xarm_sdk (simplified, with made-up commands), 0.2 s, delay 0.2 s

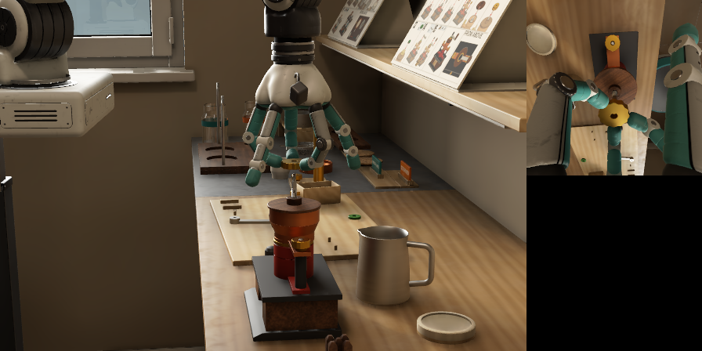R 516 -363 225, 1 -1 -100, -62 79 -2, 33, tips 0 -25 132, 100 -32 140, 14 20 133, -14 20 132, -89 -29 145. Base. Camera 471 -1559 488, 0 97 -22, 100 0 -1
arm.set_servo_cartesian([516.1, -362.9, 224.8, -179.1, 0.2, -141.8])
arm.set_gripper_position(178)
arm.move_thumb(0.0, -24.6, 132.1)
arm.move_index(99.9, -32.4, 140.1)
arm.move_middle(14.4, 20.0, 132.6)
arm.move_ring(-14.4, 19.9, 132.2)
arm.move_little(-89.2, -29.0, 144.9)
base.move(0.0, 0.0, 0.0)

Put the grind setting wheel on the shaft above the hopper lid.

arm.set_servo_cartesian([516.7, -363.8, 198.1, -179.1, 0.2, -141.9])
arm.set_gripper_position(99)
arm.move_thumb(0.0, -21.6, 131.1)
arm.move_index(100.5, -32.5, 139.7)
arm.move_middle(11.7, 16.1, 130.4)
arm.move_ring(-12.5, 17.0, 130.3)
arm.move_little(-89.3, -29.0, 144.8)
base.move(0.1, -0.1, 0.0)
